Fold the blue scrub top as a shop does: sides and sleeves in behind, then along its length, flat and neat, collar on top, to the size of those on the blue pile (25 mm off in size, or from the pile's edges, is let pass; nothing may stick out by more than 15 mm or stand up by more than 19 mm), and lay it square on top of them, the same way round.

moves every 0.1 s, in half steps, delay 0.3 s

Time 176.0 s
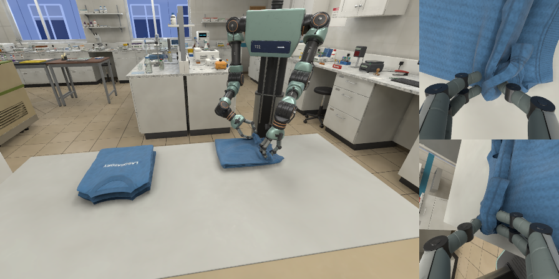C529 R561638520576555466436571471023t500479646i512519647m488519646e544577609 L571638465480598497593520531023t500521645i512481646m488481647e621563535

R501494502t500495500i500505500m500506500 Lt500505500i500495500m500495500
R501494502m500504500 L501496502t500503500
Rt500495500i500505500m500505500 Lt500505500i500494500m500494500
R501496502
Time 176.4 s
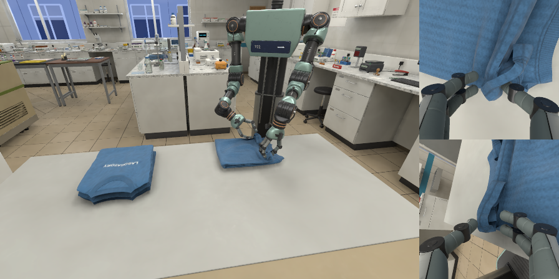C529 R561637520576555466436571471033t500474646i512525647m488525646e545577609 L571638466480598497593520531033t500526646i512476647m488476647e621564535

R501494502 Lt500503500
hold
L503496501
hold
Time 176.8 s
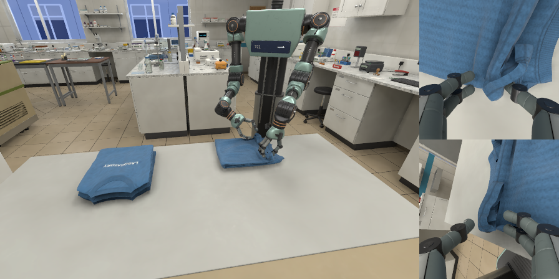C529 R561636520576555466436571471043t500469646i512530647m488529646e545577609 L571638466480598497593520531044t500531646i512470647m488470647e621564535

hold
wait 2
R501494502 L501494502
R501480502e497482497 L501482502e499482498
R501464502e497464497 L501464502e499464498
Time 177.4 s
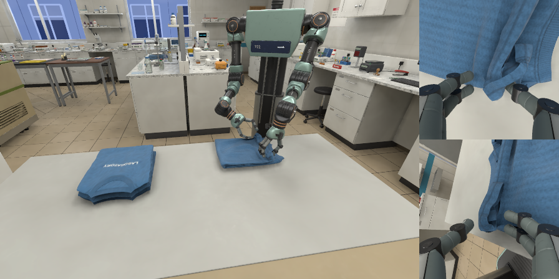C529 R561636520576555466436571471044t500468646i512530647m488530646e545577609 L571637466480598497593520531045t500532646i512469647m488469647e621564535

R501448502e497454497 L501448502e499452498
R501442502e499454498 L501440502e500454500
R501448502e499456498 L501448502e499456498
R501456502e497458497 L501456502e499456496
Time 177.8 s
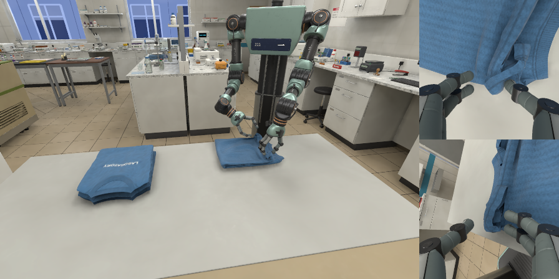C529 R561632520576555466436571471045t500468646i512530647m488530646e545574610 L571634465480598497593520531045t500532646i512469647m488469647e621561536

R501458502e497458497 L501458502e500456496
R501462502e496456495 L501462502e500454496
R501478502e495464493 L501478502e500462494
hold
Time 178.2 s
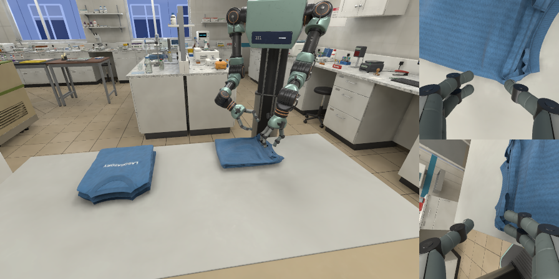C529 R561621520576555466436571471045t500468646i512530647m488530646e545565610 L571623466480598497593520531045t500532646i512469647m488469647e621552536

L501498502
hold
hold
hold
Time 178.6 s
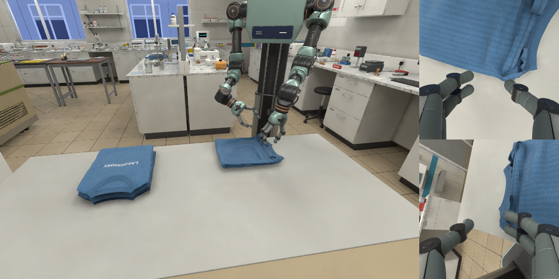C529 R561617520576555466436571471045t500468646i512530647m488530646e545558609 L571619466480598497593520531045t500532646i512469647m488469647e621544535

B496503499
B488510495
B477520490
L509494505499500503500 B467529485
B459537482
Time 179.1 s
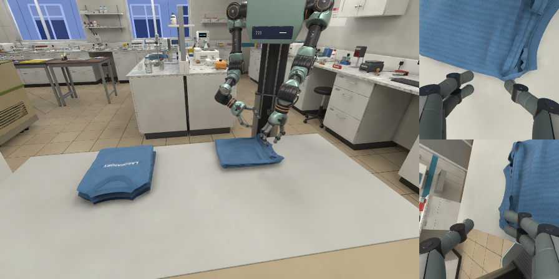C529 R561617520576555466436571471045t500468646i512530647m488530646e545559610 L571619466480598497593520531045t500532646i512469647m488469647e621545536

B454541480
B451544479
B451544479
B454541480
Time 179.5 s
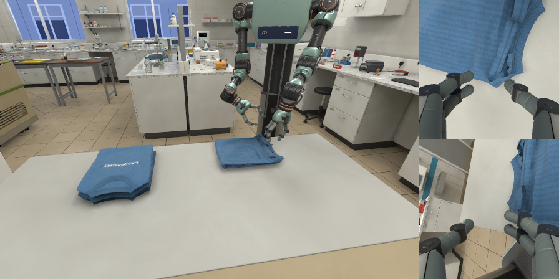C529 R572617528575555463435571473045t500468646i512530647m488530646e560559619 L580619473480598498594520527045t500532646i512469647m488469647e634546542

B461535482
B468528485
B477521489
B488510495
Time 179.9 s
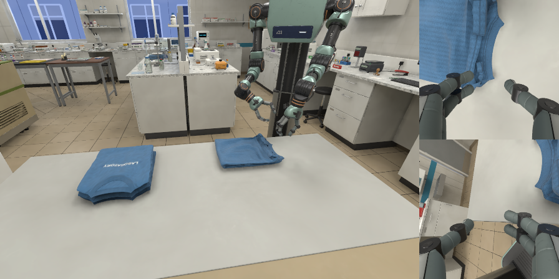C529 R592617540572555459433570477045t500468646i512530647m488530646e584559631 L597619486479598499595521522045t500532646i512469647m488469647e653545550

B496505497
B498507494
B495515487
B491524480
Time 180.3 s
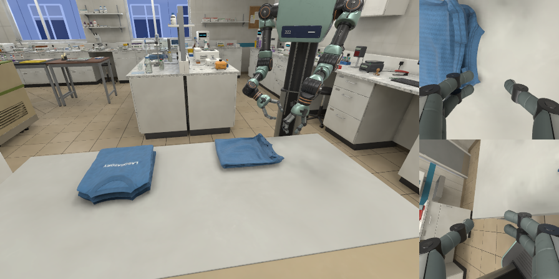C529 R603617546571556456432570479045t500468646i512530647m488530646e597559637 L606618491479598500596521519045t500532646i512469647m488469647e664545554

B488533473
B486540467
B484547461
B482553456
